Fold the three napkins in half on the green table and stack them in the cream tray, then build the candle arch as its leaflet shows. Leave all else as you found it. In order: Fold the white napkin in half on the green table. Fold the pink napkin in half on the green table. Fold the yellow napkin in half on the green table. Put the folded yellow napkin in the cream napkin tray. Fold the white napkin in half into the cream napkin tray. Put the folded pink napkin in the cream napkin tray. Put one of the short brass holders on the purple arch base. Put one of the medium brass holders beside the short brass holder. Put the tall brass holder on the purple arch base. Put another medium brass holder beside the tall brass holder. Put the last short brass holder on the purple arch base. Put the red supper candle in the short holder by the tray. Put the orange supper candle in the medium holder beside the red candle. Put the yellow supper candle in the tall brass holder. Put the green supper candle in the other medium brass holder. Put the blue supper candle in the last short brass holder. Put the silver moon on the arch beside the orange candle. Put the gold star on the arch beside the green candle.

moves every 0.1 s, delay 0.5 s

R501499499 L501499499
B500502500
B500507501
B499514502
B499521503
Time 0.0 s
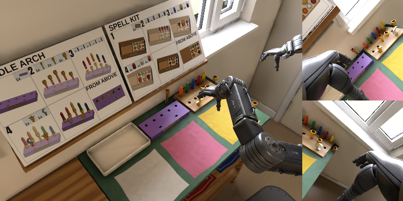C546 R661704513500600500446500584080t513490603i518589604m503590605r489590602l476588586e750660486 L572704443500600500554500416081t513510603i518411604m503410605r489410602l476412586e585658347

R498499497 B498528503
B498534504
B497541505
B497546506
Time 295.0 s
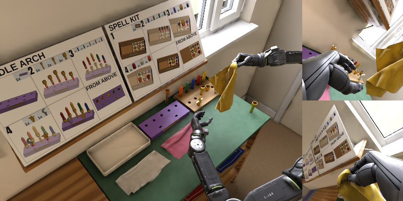C546 R597671467425514435435500576000t512536604i519542605m502540606r489538602l476540592e714687498 L570726441576509564565501424035t513484605i518437605m503437605r489436602l477435592e577720325

hold
hold
hold
hold
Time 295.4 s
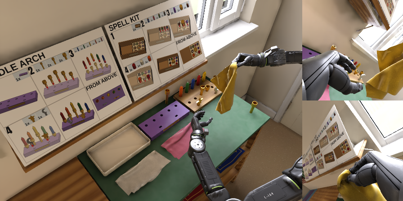C546 R597671467425514435435500576000t512536604i518542605m502540606r489538602l476540592e714687498 L570726441576509564565501424035t513484605i518437605m503437605r489436602l477435592e577720325

hold
hold
hold
hold
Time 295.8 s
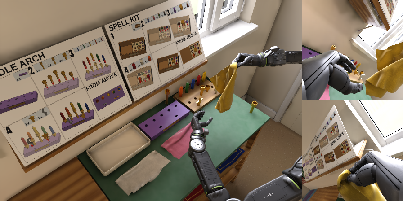C546 R597671467425514435435500576000t512536604i518542605m502540606r489538602l476540592e714687498 L570726441576509564565501424035t513484605i518437605m503437605r489436602l477435592e577720325

hold
hold
hold
hold
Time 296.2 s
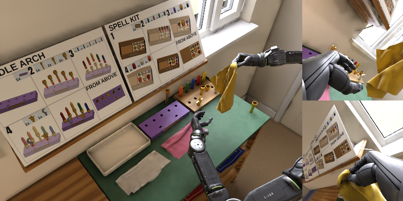C546 R597671467425514435435500576000t512536604i518542605m502540606r489538602l476540592e714687498 L570726441576509564565501424035t513484605i518437605m503437605r489436602l477435592e577720325

hold
hold
hold
hold
hold
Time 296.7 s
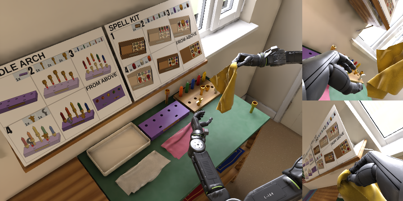C546 R597671467425514435435500576000t512536604i518542605m502540606r489538602l476540592e714687498 L570726441576509564565501424035t513484605i518437605m503437605r489436602l477435592e577720325

hold
R503499500503501498500
R504499500507502497500
R505499500510502496500
R505500500512502496500
R504500501512503495500
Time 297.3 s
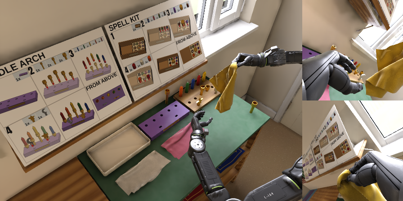C546 R597671467425514435435500576000t512536604i518542605m502540606r489538602l476540592e714687498 L570726441576509564565501424035t513484605i518437605m503437605r489436602l477435592e577720325

R504500501513503495500
R504499500513503495500
R505500500514503495500
R505499499514503495500
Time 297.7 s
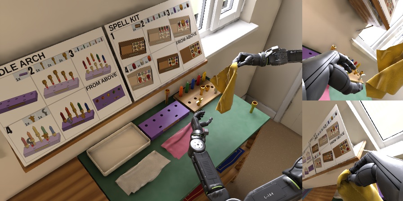C546 R597671467424521438436496577000t512536604i518542605m502540606r489538602l476540592e714685497 L570726441576509564565501424035t513484605i518437605m503437605r489436602l477435592e577720325

R505500500514503495500
R505500500515503494500e501483496
R505500500515504494500
R506499500516504494500
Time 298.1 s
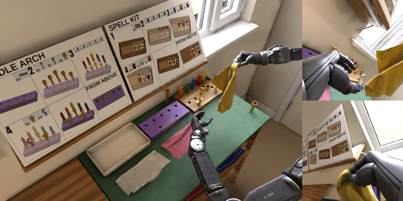C546 R598672468424535446439488578000t512536604i518542605m502540606r489538602l476540592e715680497 L570726441576509564565501424035t513484605i518437605m503437605r489436602l477435592e577720325

R506500500516504494500
R506500500517504493500
R505500500517504493500
R505500500517504493500
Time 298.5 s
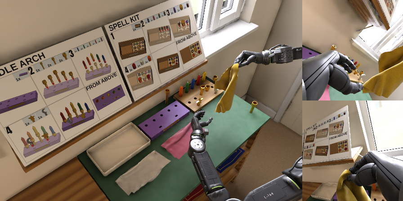C546 R600673468425549456440478577000t512536604i518542605m502540606r489538602l476540592e715675495 L570726441576509564565501424035t513484605i518437605m503437605r489436602l477435592e577720325

R505500500517503494500
R505500500517503494500
R505500499517504494500e497483492
R505500499516504494500
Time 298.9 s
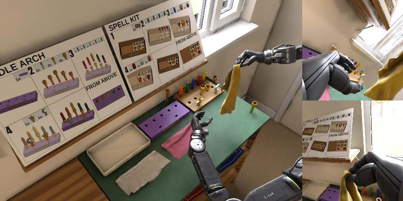C546 R601673469427560468442469575000t512537604i518542605m502540606r489538602l476540592e715672494 L570726441576509564565501424035t513484605i518437605m503437605r489436602l477435592e577720325

R505501499516504494500
R505501500515504494500
R505501500515503494500
R505500500514503494500
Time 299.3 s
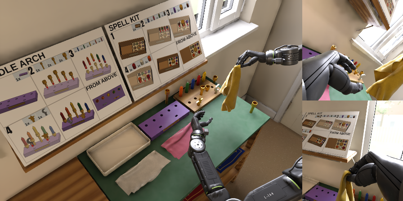C546 R602674470430570483442459571000t512537604i518542605m502541606r489538602l476540592e714667493 L570726441576509564565501424035t513484605i518437605m503437605r489436602l477435592e577720325

R505500500514503494500m503485491
R504500499514503495500
R504501499513503495500
R504501499513503495500
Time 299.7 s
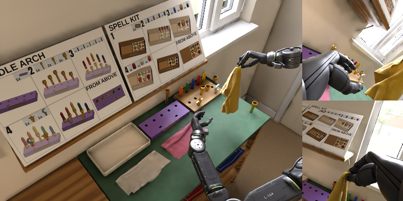C546 R603674470435576500442451565000t512537604i518542605m502541606r489538602l476540592e713662490 L570726441576509564565501424035t513484605i518437605m503437605r489436602l477435592e576720325

R504501500512503495500
R504501500512503496500
R504501500511503496500e495490493
R503501500508502497500
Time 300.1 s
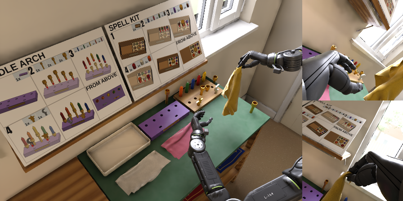C546 R605675471441579516440444558000t512537604i518542606m503541607r489538602l476540592e711658487 L570726441576509564565501424035t513484605i518437605m503437605r489436602l477435592e576720325

hold
hold
hold
hold
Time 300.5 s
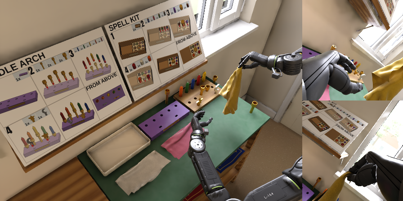C546 R606676471446579529439440552000t512537604i518542606m502541607r489538602l476540592e710655485 L570726441576509564565501424035t513484605i518437605m503437605r489436602l477435592e577720325

R502499499
hold
hold
R502499500
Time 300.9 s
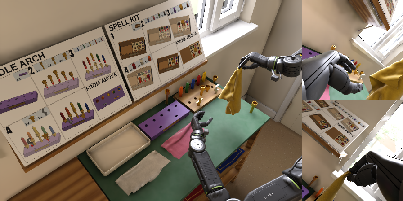C546 R606676471448579532439439550000t512537604i518542606m503541607r489538602l476540592e709654485 L570726441576509564565500424035t513484605i518437605m503437605r489436602l477435592e577720325

hold
hold
hold
hold
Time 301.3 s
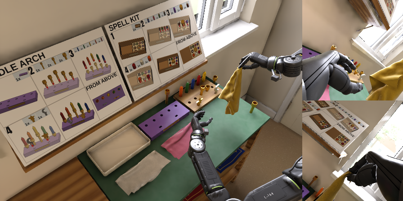C546 R606676471448579532439439550000t512537604i518542606m503541607r489538602l476540592e709654484 L570726441576509564565501424035t513484605i518437605m503437605r489436602l477435592e577720325

hold
hold
hold
hold
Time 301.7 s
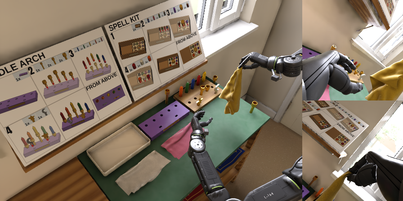C546 R606676471448579532439439550000t512537604i518542606m502541607r489538602l476540592e709654485 L570726441576509564565501424035t513484605i518437605m503437605r489436602l477435592e577720325

hold
hold
hold
hold
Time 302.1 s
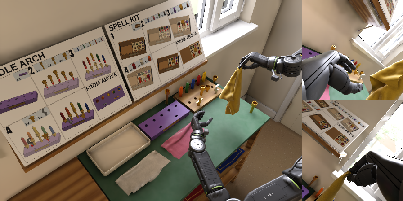C546 R606676471448579532439439550000t512537604i518542606m502541607r489538602l476540592e709654485 L570726441576509564565501424035t513484605i518437605m503437605r489436602l477435592e577720325

hold
hold
hold
hold
hold
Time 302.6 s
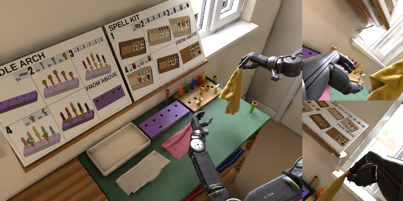C546 R606676471448579532439439550000t512537604i518542606m503541607r489538602l476540592e709654485 L570726441576509564565501424035t513484605i518437605m503437605r489436602l477435592e577720325

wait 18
Rt507538473
hold
hold
hold
hold
hold
hold
R501500499 Lt500499500i500501500m500501500r500501500l500501500e500503502
R498504498499500500500 L499498498498499502500
R494509496498501499500 L497497496497499504500e500497497
R491512495e486496494 L495496494496499507500e498493496
R490514494498502498500e486491490 L495496493495500508500e499493497
R490514493498502498500e485492489 L494495493495500508500e498490497
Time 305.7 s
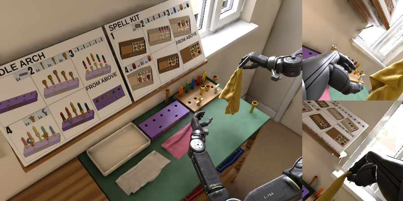C546 R606676471448579532439439550000t512537604i518542606m503541606r489538602l476540592e709654485 L570726441576509564565501424035t513484605i518437605m503437605r489436602l477435592e577720325

R491514493498502498500e484497492 L495495494495500508500
R490515494498502498500e483500494 L495495494495499508500
R490515494498502498500e482498492 L495495494495499508500
R489516493498502498500e482498491 L494494493495499508500
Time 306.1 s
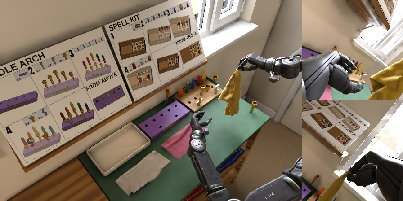C546 R603679470449580531438440551000t512537604i518542606m503541606r489538602l476540592e706653483 L569726440575515565565501424033t513483605i518438605m503438605r489437602l477436592e576718323

R489516492498502498500e482495488 L494495493495500508500
R488516492498502498500e482494486 L494494493495500509500
R489516493498502498500e482496487 L494494493495500509500t500501500i500499500m500499500l500499500
R490517494497502498500e482501490 L494494493494499509500
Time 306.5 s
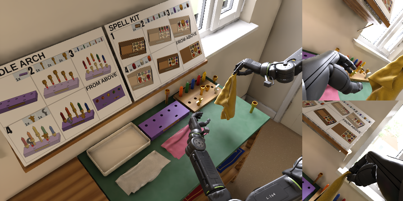C546 R600684468452582531438443554000t512537604i518542606m503541606r489538602l476540592e700652480 L566725437573525564565503424033t513483605i518438605m503438605r489437602l477436592e576714322

R491517495497502498500 L494494493494499509500
R494518498497502498500 L493494493494499510500
R497517501498502497500 L493494492494499510500r500499500
R503518504498502497500 L494494493494499510500
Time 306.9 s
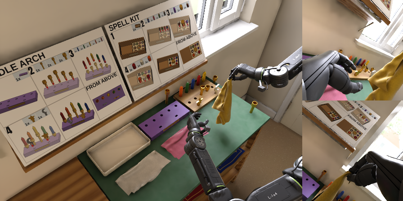C546 R596689465454584530438446557000t512537604i518542606m503541606r489538602l476540592e696650477 L564724435570534563565504424033t513483605i518438605m503438605r489437602l477436592e576711321

R508517508498502497500 L496494495494499510500
R512517511498501497500 L500495497493499510500
R515517514497501496500 L504496500493499510500t500501500l500499500
R516518515497501496500e509505510 L507497503492499510500
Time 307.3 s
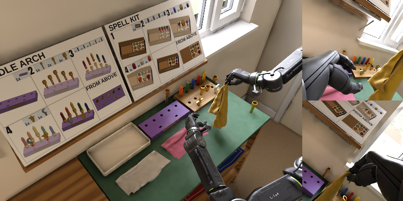C546 R592696464457586528438449560000t512537604i518542606m503541607r489538602l476540592e690652475 L561722433565547560566506425035t513484605i518437605m503437605r489437602l477435592e576707319

R516518515497502496500 L510498505492500510500i500499500m500499500r500499500
R516518515498502496500 L511498506491499510500
R516518515498502496500 L512497506492499510500t500501500
R517519515498502496500 L512497506492499510500
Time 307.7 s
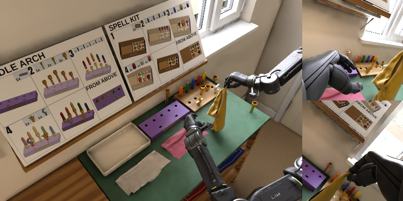C546 R594702466461588527437453562000t512538604i518542606m502541607r489538602l476540592e691654477 L559721431558558557566508425035t513484605i518437605m503437605r489436602l477435592e575705319

R517519515497502496500 L513498507492499509500i500499500m500499500l500499500
R517519514497502496500 L512498507492499510500
R516519514497501496500e510507508 L511498507492499510500t500501500r500499500
R516520513498501496500 L512498506491499510500
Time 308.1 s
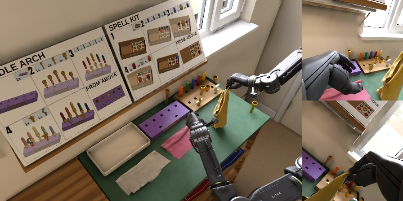C546 R599708472466590525437458565000t512538604i518542606m502541607r489538602l476540592e694656481 L561721432550570551565508425036t513485605i518436605m503436605r489436602l477434592e574704321

R515520513498501497500 L512498506491499509500l500499500
R515520512498501497500 L512498506492499509500
R515520512498501497500 L511498506492499509500i500499500m500499500
R515520512498501496500 L512499507492499509500
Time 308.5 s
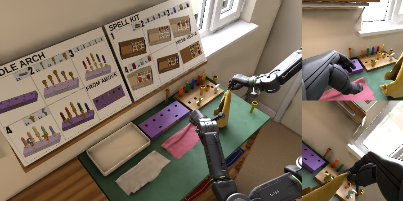C546 R604714476470592523436462567000t512538604i518542606m502541607r489538602l476540592e697659483 L564721434543578546565508425038t513486605i518435605m503435605r489435602l477434592e573704323

R514519511498502496500 L513500507492499509500t500501500r501499500
R514518511498502497500e507507506 L514502508492499509500
R513518511498501497500e506507505 L515505508492500508500i500499500r500499500l500499500
R513518511498501497500e507507506 L516507509492500507500
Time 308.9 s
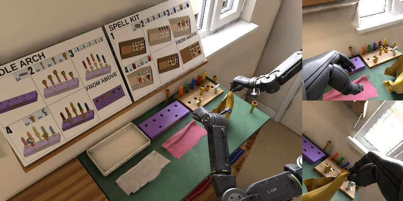C546 R609721480473594521436466569000t512538604i518542606m502541607r489538602l476540592e700661486 L567721436533586538565508425039t512486605i518435605m503435605r489435602l477433592e571704328

R513518510498501497500e507508506 L517510510492500507500t500501500m500499500r500499500e495497524
R513517510498501497500e507508506 L518511512492500506500e495493525
R513516510498501497500e507508505 L518512512492500506500t500501500i500499500r500499500l500499500e496491526
R512516510498501497500e507508505 L518513511492499506500e496490526
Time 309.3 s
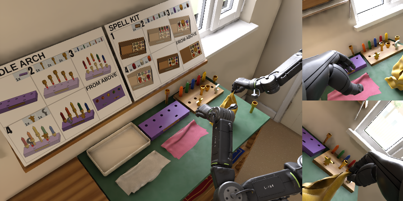C546 R613728484478595520436470571000t512537604i518542606m502541607r489538602l476540592e703664489 L571721438523592530565508425040t512487605i518434605m503434605r490434602l477433592e570705335

R512516509498501498500e506508505 L517513511492499506500t500501500m500499500r500499500e496489526
R511515509498501498500 L517513510492499506500e498489527
R511514508498501498500 L517512510492500506500i500499500l500499500e499486528
R511514508498501497500 L517512510493500505500e500486527
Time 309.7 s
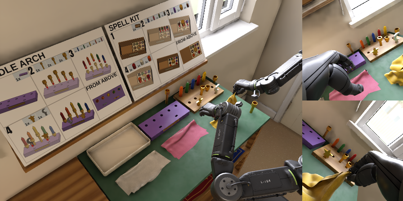C546 R618735488481597517435475572000t512538604i518543606m503541607r489538602l476540592e706667491 L576725442515597520565506424042t512488605i518434605m503433605r490433602l477432592e568703344

R511514508 L516511510493500505500t500501500m500499500r500499500e500485527
R511514508499501498500 L515511510493500505500e502483527
R510514508499501498500e507513506 L515511509493500505500e504482526
R507510505 L511508506e503487520
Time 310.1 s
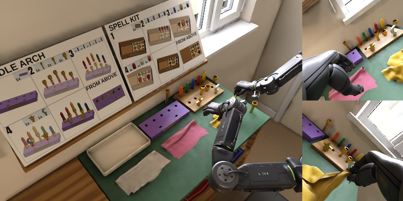C546 R621740491484597516435478573000t512538604i518543606m503541607r489538602l476540592e708669492 L581729445509599512565503424043t512488605i518433605m503433605r490432602l476431592e567701351

R504505503 Le502493511
hold
R501499499
L501499499500500500500
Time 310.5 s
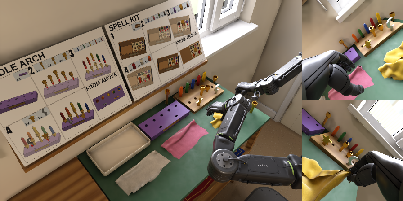C546 R624744494487598514436481574000t512538604i518543606m503541607r489538602l476540592e709671493 L586734448503600504565501424044t512489605i518432605m503432605r490432602l476430592e567696360

hold
L501499500
L501500500t500499500r500501500l501501500
L501504504i500501500m500501500e501497505
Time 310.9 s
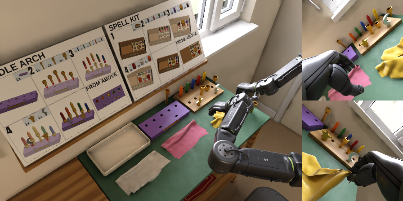C546 R626747495488598513436482575000t512538604i518543606m503541607r489538602l476540592e711674495 L588736450500600500565500424045t512489605i518432605m503432605r490431602l476430592e568692364

L502509508i500501500m501500500r500502500l500501500e502492509
L503513511t501495500i500503500m500502500r500501500e503491513
L503515513t500498500i500502500m500502500r500502500e504491516
L503516513t500494499i500503500r500501500l500501500e504491516
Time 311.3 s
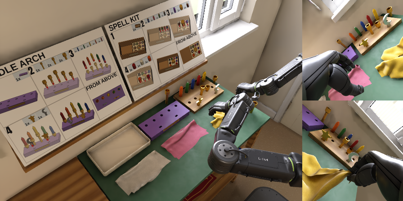C546 R626747495488598513436482575000t512538604i518543606m503541607r489538602l476540592e711674495 L588736450500600500565500424045t512489605i518432605m503432605r490431602l476430592e568692364

L503517514t500500499i500501500m500502500r500502500e505491518
L503518515t500501500l500502500e506489519
L503519516t500501500i500501500m500502500r500502500e507491521
L504520517l500502500e507497522
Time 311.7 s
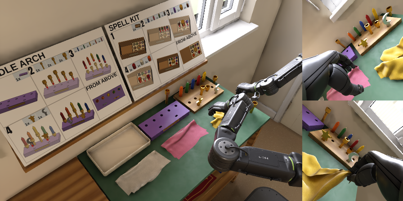C546 R626747495488598513436482575000t512538604i518543606m503541607r489538602l476540592e711674495 L589738452500600500565499424042t512488605i518433605m504432605r490433602l477431592e568690367

L504520518t500498500i500502500m500502500r500502500
L504521518t500494500i500503500l500502500
L503521517t500499500i500502500m500502500r500502500l500501500
L503522515t500496500i500503500l500502500
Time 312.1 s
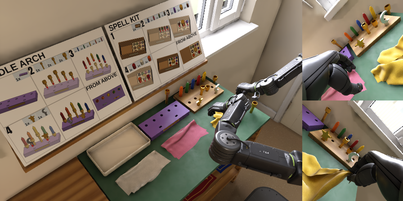C546 R626747495488598513436482575000t512538604i518543606m503541607r489538602l476540592e711674495 L589744457500600499565499424037t513485604i518436605m503435605r490435602l477432592e570687372

L503522513t500501500i500499500
L503522510i500499500
L502522508i500499500
L501522505
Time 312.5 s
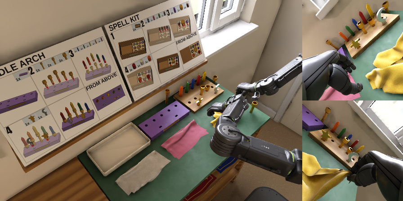C546 R626747495488598513436482575000t512538604i518543606m503541607r489538602l476540592e711674495 L590752464500600499565499424032t513482604i518438605m503437605r490437602l477435592e573688381

L500521503
L500520501
L500518500e503509506
L501513500
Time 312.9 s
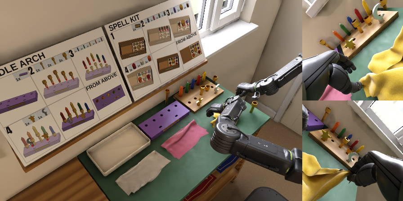C546 R626747495488598513436482575000t512538604i518543606m503541607r489538602l476540592e711674495 L591759468500600499565499424031t513482604i518438605m503438605r490438602l477436592e574692385

hold
hold
Lt500498500i500503500m500503500r500503500l500502500
Lt500495500i500506500m500505500r500505500l500504500
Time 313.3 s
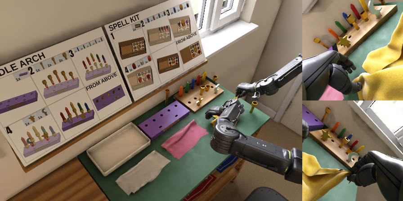C546 R626747495488598513436482575000t512538604i518543606m503541607r489538602l476540592e711674495 L591767470500600499565499424032t512483604i518438605m503438605r490438602l477436592e575698387

Lm500505500r500505500
L500499499t500496500i500506500m500505500r500505500l500504500
Lt500496500i500506500m500505500r500505500l500505500
Lt500496500i500506500m500505500r500505500l500506500
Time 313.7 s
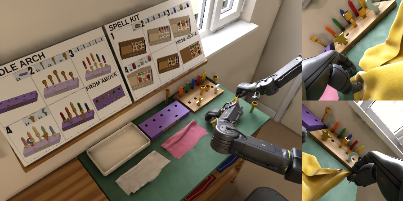C546 R626747495488598513436482575000t512538604i518543606m503541607r489538602l476540592e711674495 L591769470500600500565500424032t512483604i518438605m503438605r490438602l477436592e575698388

Li500506500m500505500r500505500l501506500
Lt500496500i500506500m500505500r500505500l501506500
Lt500496500i500506500m500505500r500505500l500506500
Lt500496500i500507499m500505500r500505500l500506500
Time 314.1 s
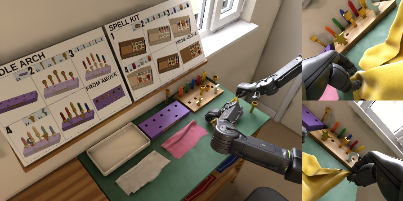C546 R626747495488598513436482575000t512538604i518543606m503541607r489538602l476540592e711674495 L591769470500600500565500424020t513478604i518446606m503445605r490444602l476441592e575698388

Lt500496500i500507499m500505500r500505500l500506500
Lt500496500i500506499m500505500r500505500l500506499
Lt500495500i500504499m500506500r500505500l500506499
Lt500494500m500506500r500505500l500505500
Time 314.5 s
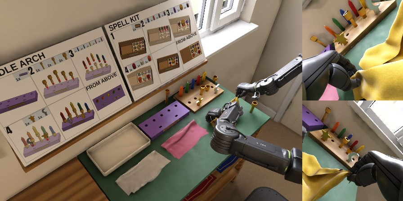C546 R626747495488598513436482575000t512538604i518543606m503541607r489538602l476540592e711674495 L591769470500600500565500424010t513474604i518452606m503450605r490450602l477448592e575698388

Lm500505499r500504500
Lt502480492i498511495m501506496
Lt504465481i497519490m501511493
Lt507456470i496525485m502514491
